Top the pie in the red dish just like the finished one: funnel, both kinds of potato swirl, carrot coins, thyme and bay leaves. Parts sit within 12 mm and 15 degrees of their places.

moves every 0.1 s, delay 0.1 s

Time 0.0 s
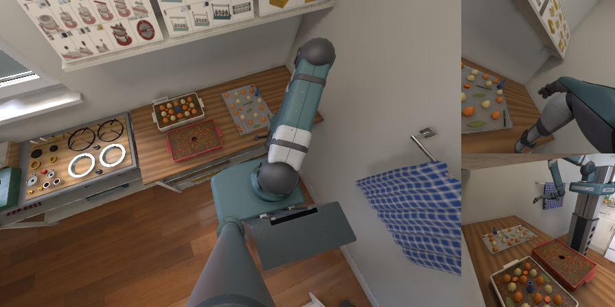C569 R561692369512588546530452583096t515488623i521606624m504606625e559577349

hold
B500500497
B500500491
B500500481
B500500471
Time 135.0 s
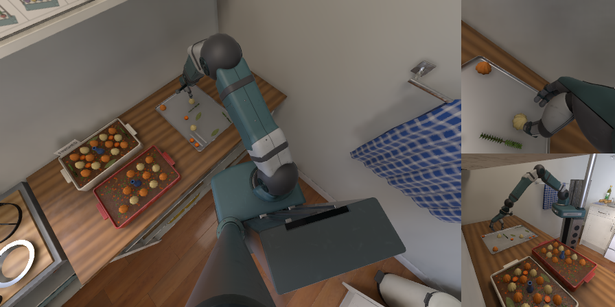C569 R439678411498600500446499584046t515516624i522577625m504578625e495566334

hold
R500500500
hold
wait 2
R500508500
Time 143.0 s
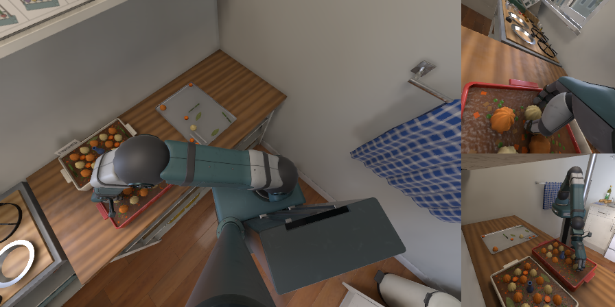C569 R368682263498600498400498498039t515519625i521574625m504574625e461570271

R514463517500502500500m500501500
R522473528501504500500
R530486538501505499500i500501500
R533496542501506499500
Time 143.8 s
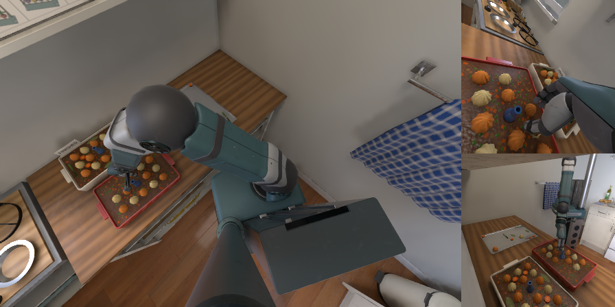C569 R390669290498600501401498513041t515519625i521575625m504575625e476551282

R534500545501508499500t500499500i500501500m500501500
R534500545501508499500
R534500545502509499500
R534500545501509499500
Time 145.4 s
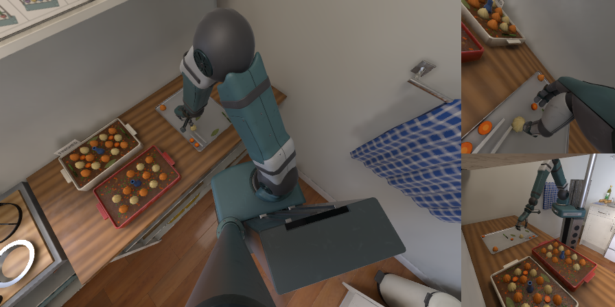C569 R444673361504600507422498563046t515516625i521577625m504578625e498543310

R504518505500501500500
R502510502
hold
hold
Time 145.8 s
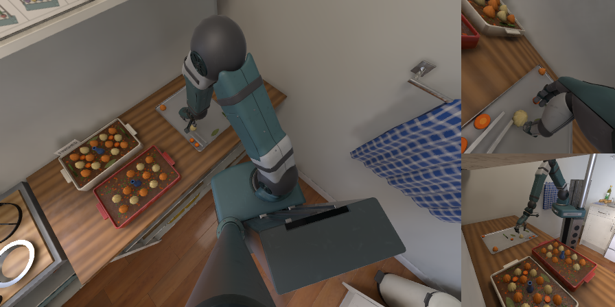C569 R446679363504600507423499564046t515516625i521577625m504578625e495548316

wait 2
R500507500
R500516500
R500521500
R500522500
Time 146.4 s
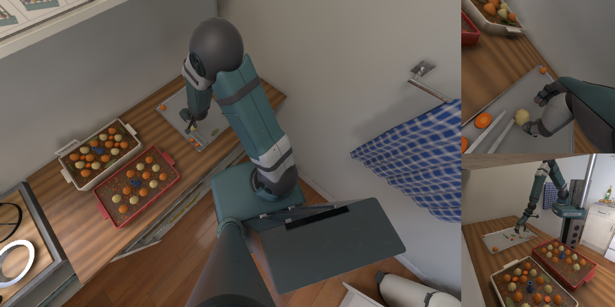C569 R446683363504600507423499564046t515516625i521577625m504578625e494550318

R501519500
R500515500t500505500i500495500m500495500
R500512500
R500509500t500505500i500495500m500495500
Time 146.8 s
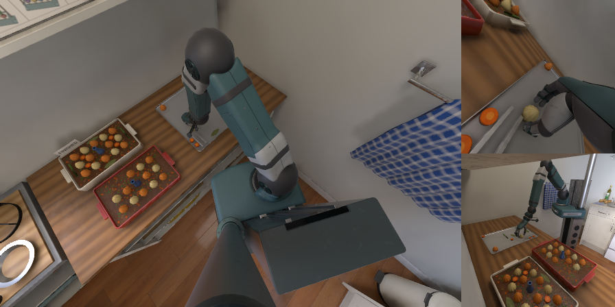C569 R446691363505600507423499564044t515517625i521576625m504577625e490556321

R500505500t500505500i500495500m500495500
Rt500505500i500495500m500495500
Ri500495500m500495500
Rt500500499i500499500m500495500
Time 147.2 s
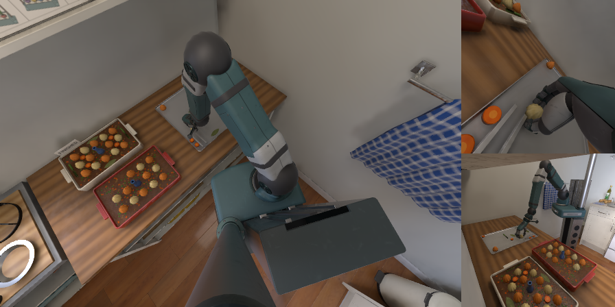C569 R446693364504600507423499564033t515522625i521570626m504570625e489558323

Rt500505499i499497499m500499499
R501500500t501512497i499493498m500498498
R501493500t501518496i499490497m500496498
R500486500i500490497
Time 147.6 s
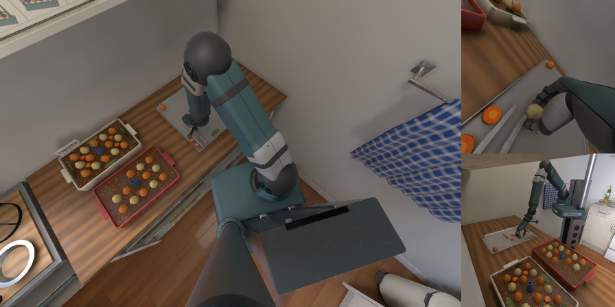C569 R446693363504600507423499564030t515523624i521569625m504569625e489558322

R500480500
R500478500
R500481500
R500486500
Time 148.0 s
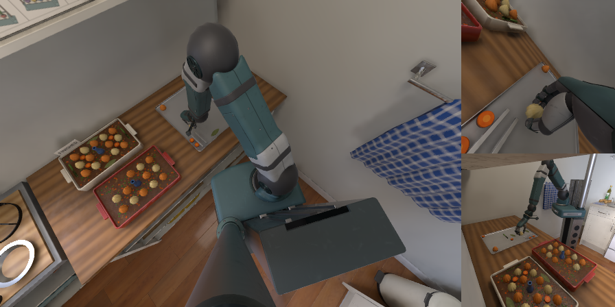C569 R446685363504600507423498564029t515524624i522568625m504569625e492552319

R500492500
hold
hold
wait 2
R500490500
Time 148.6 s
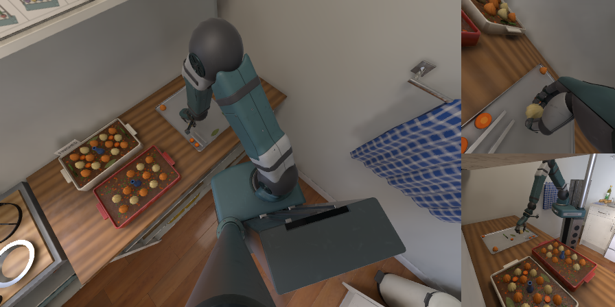C569 R446682363504600507423499564029t515524624i522568625m504569625e494550317

R498479499500499500500
R491472490500497500500
R481471480500494500500
R471481471500491500500
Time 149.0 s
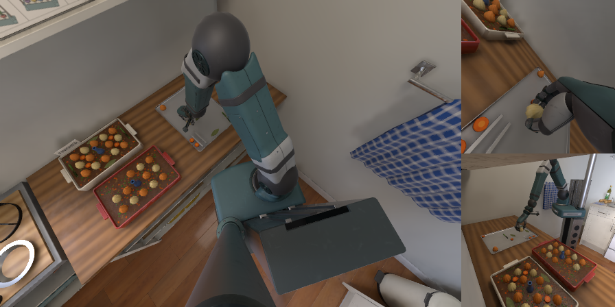C569 R444674362504600508422498563029t515524624i522568625m504569625e497545312

R465493465500489500500
R463499462500488500500
R462500460500488500500
R462500460499488500500
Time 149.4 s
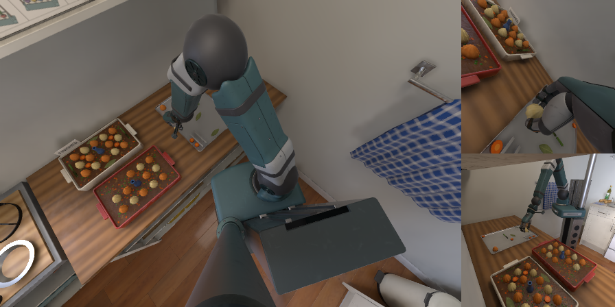C569 R431669348503600509413498550029t515524624i522568625m504569625e494543305

R462500460499489500500
R461500460500489501500
R461500460500489501500
R462500460500490500500
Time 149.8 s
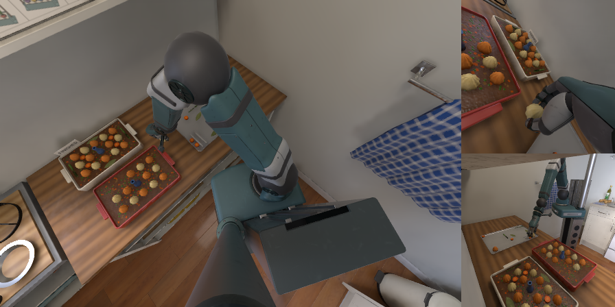C569 R415669332502600509406499534029t515524624i522568625m504569625e487545298

R462500459499490500500
R463500459500490500500
R462499460500490501500
R463499460500491501500
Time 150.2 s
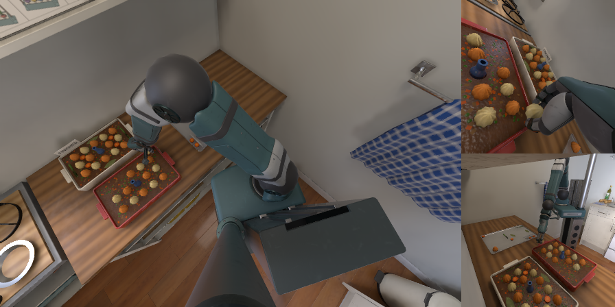C569 R399669316501600509402499519029t515524624i522568625m504569625e480548292

R463500460499492500500
R463500460500492500500
R463500460500492501500
R464504461500492501500
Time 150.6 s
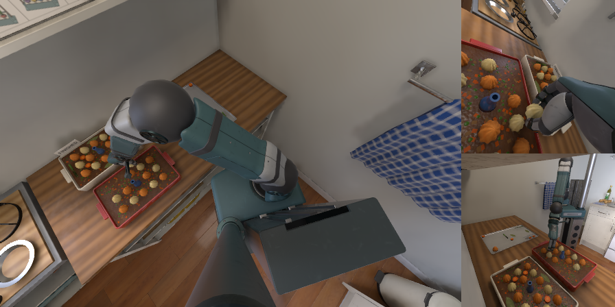C569 R383669299500600509400499506029t515524624i522568625m504569625e473554286

R466510464500493501500
R475520473500495501500
R485527484
R494527492
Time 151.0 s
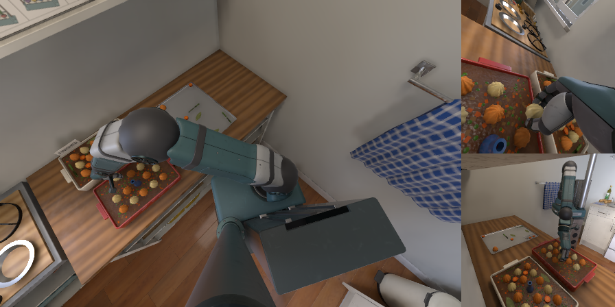C569 R369674285499600509400499496029t515524624i522568625m504569625e465563280

R498522497
R500516499500500500500
R501512500t501512498i499492499
R501507500t500504500i500497500m500499500
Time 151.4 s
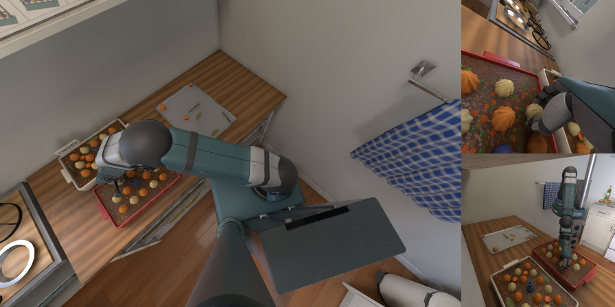C569 R367684283499600508400499496029t515524624i522568625m504569625e460570280

Rt500499500i500501500m500501500
Rt500497500i500503500m500503500
Ri500503500m500504500
Rt500498500
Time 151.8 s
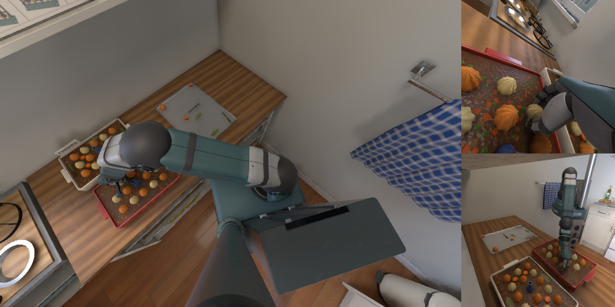C569 R367685283498600508400499496033t515522625i522570626m504570625e460571280

Ri500502500
Rm500501500
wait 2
R500489500
R501476502
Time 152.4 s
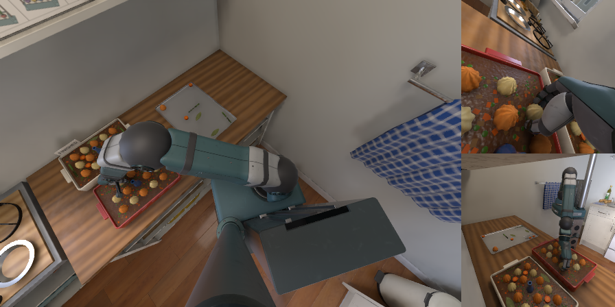C569 R367685283498600508400499496038t515520625i522573626m504574625e460571280

R503465511500502501500
R506462522499505501500i500501500m500501500
R510474537499508500500
R512487548499510500500t500499500
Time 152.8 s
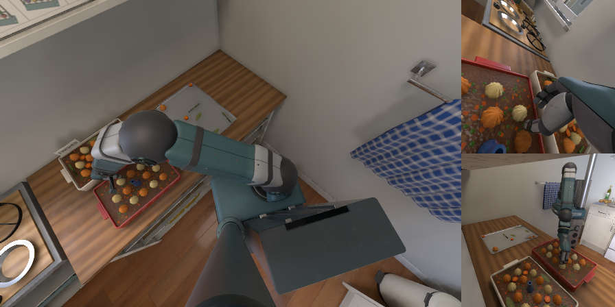C569 R369673288498600508400498499039t515520625i522573626m504574625e465563281

R514496554499511500500
R514499555499511501500t500498500i499501500m500501500
R515500556499512501500
R515500556499512501500i500501500
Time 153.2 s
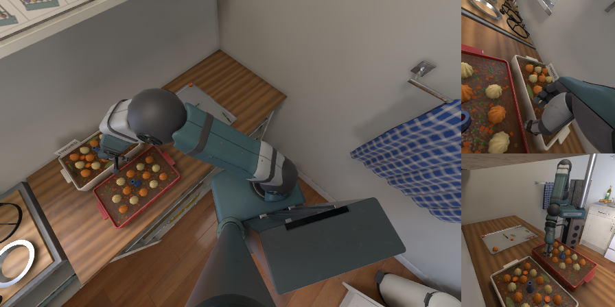C569 R374669309498600507401497515040t515519625i521574626m504575625e469560290

R515500556499511501500
R515500556499511501500i500501500m500501500
R515500556499511501500
R515500556499511501500t501499500i500501500
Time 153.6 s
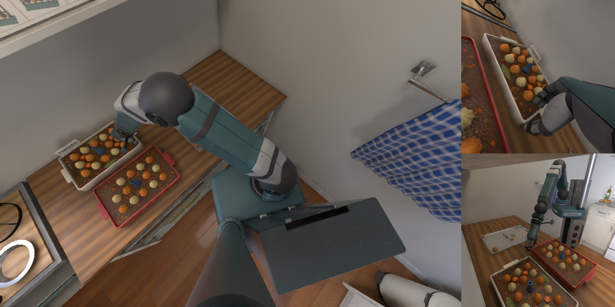C569 R380669332498600505405496532042t515518625i521575626m504576625e472560300

R516500556499511501500
R516500556499511501500i500501500
R516500555500511502500t500499500
R515500555500510502500i500501500m501501500
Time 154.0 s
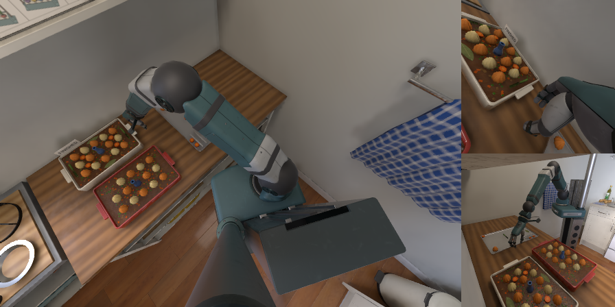C569 R386669355497600504412496548044t515517625i521576626m504576625e474563309

R515500556500510501500
R516500556499510501500t500499500i500501500m500501500
R516502555499510502500
R515504552500509502500
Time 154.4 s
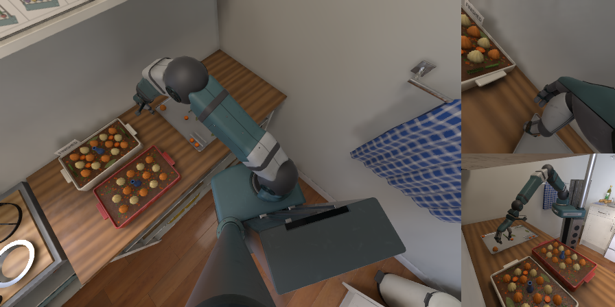C569 R392669379496600503421495561045t515517625i521577626m504577625e477568319

R512512541500507501500
R509520529500505501500
R505521516
R503517506
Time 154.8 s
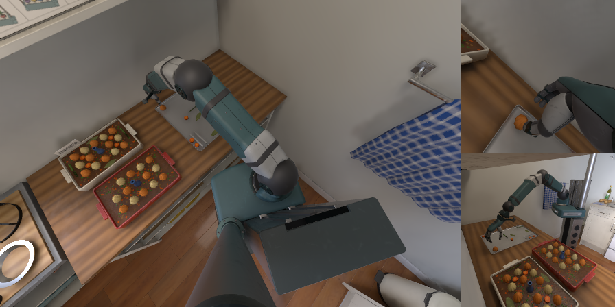C569 R396674396495600503428494569046t515516625i521577626m504577625e478576327

R502510501
hold
R500500500
hold
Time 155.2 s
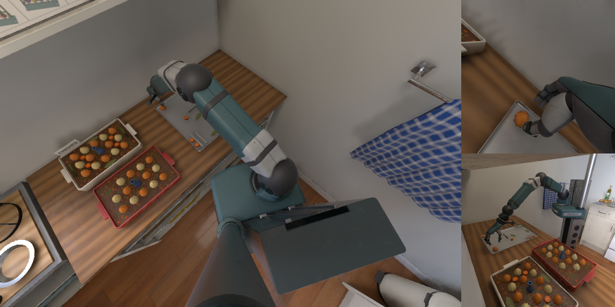C569 R397679398494600503428493570046t515516625i521577626m504577625e477580329

hold
R500508500
R500516500
R500521500
R500521500
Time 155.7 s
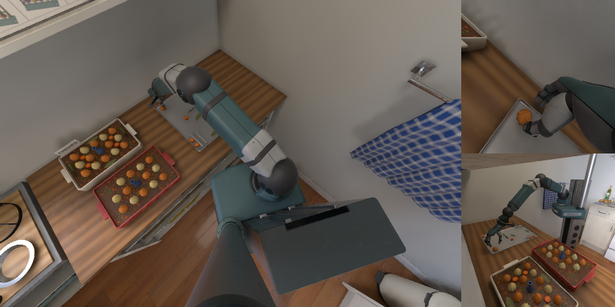C569 R397684398494600503428494569046t515516625i521577626m504577625e477582329

R500519499
R500515500t500505500i500494500m500495500
R500511500
R501509500t500505500i500494500m500495500
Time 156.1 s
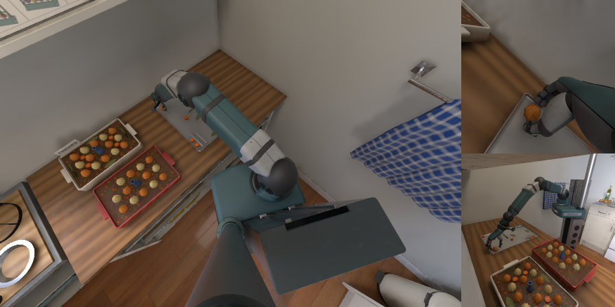C569 R397691398494600503428494569041t515518625i521574626m504575626e475587330

R500506500t500505500i500494500m500495500
Rt500504500i500494500m500495500
Rt500505500i500494500m500495500
Rt500501500i500498500m500499500
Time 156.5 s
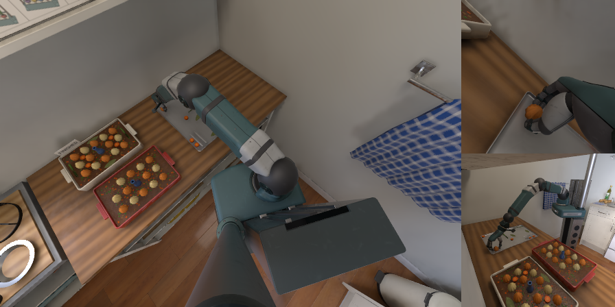C569 R397693398494600503428494569032t515522625i521568626m504569626e475589331

Rt500507499i500496499m500498499
R501500500t501514497i500492497m500497498
R501494500t501518496i500490497m500495498
R500486501
R500480500i499489497m501494498
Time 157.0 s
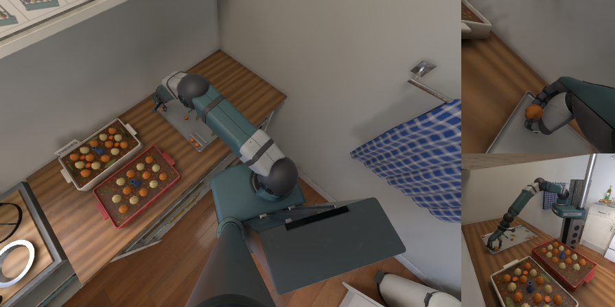C569 R397692398494600503428494569029t515523625i522566625m504568625e475588331

R500478500t502517496
R500480500
R500486500
R500492500
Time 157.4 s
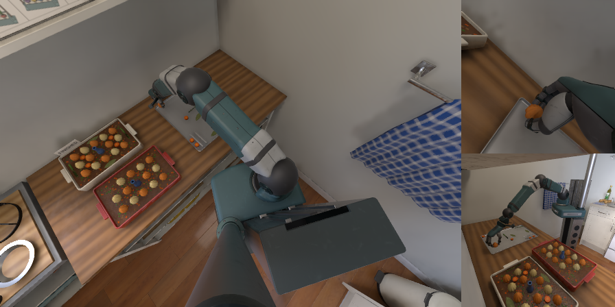C569 R397683398494600504428493569029t515523625i521566625m504568625e476583329

hold
hold
hold
hold
R500489500
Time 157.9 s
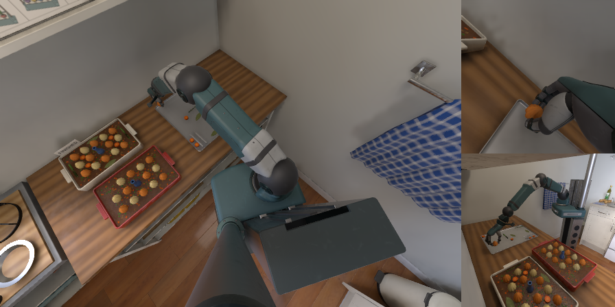C569 R397682398494600503428493569029t515523625i521566625m504568625e477581329

R499478497
R495471485500498500500
R491473470500496500500
R487482458500494500500
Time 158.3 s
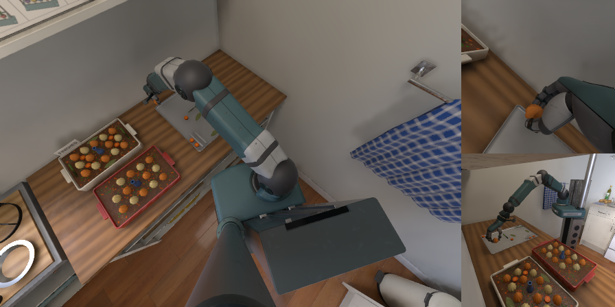C569 R395672393494600503427493568029t515523625i521566625m504568625e478576326

R484493451500492500500
R483499449500492499500
R483499447499492500500
R483500447499492500500
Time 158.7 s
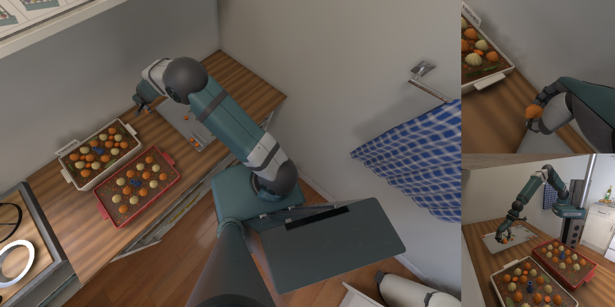C569 R389669373494600503420493559029t515523625i521566625m504568625e476567318

R482500447500491500500t503517496m500494499
R482500447500491500500
R483499447500491500500
R483500446499491500500
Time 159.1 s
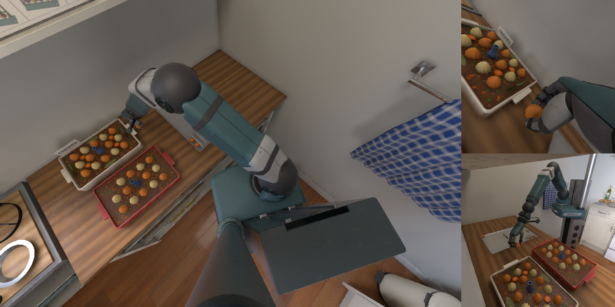C569 R382669351493600502413493548029t516523625i521566625m504568626e473563308

R483500446499491500500
R483499447500491500500
R483500447500491500500
R483500446500491500500
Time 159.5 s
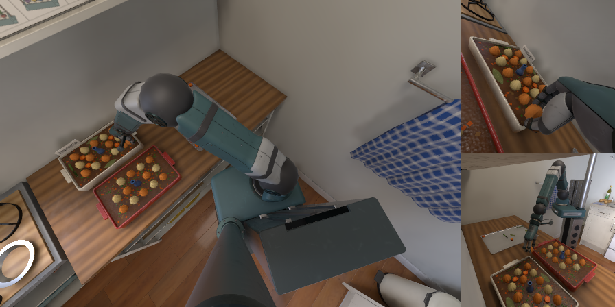C569 R375669328493600501407493536029t516523625i521566625m504568626e470561299

R482500446500491500500
R483500446500491500500
R483500446500491500500
R483499446500491500500
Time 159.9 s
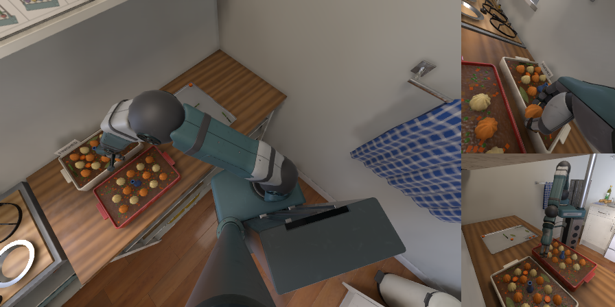C569 R368669306493600500403493523029t516523625i521566625m504568626e467562290

R483500447500491500500
R483503447500491500500
R484507449499492500500
R489517461499494500500t500515496i500492498m500495498
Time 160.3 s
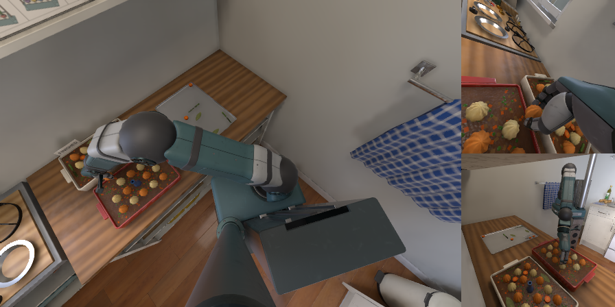C569 R361670284493600499401494509028t517524625i521566625m504568626e463565281

R493526474500496501500t500513497i500493498
R496527486500498501500t500515497i500492498
R499524494t500512497i499493498m500496498
R500518498
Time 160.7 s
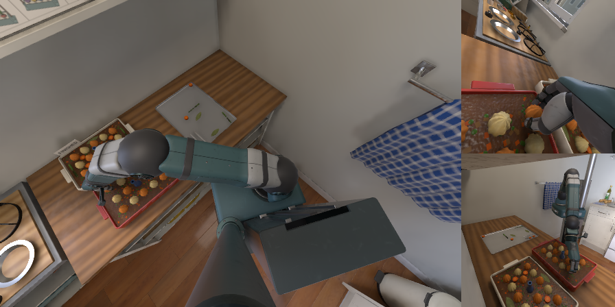C569 R358680274493600499400493504029t516524625i522566625m504568626e459573276

R501513499t500509498i500495499m500496499
R501507500t500503500i500498500m500499500
Rt500499500i501501500m500501500
Rt500497500i500503500m500503500
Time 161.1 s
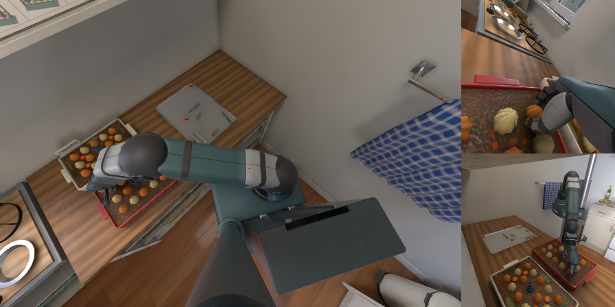C569 R358685274493600498400493504030t516522625i521567626m504569626e457577276

Rt500495500i500505500m500505500
R500500500i500507500
Rt499499500i500505500
hold
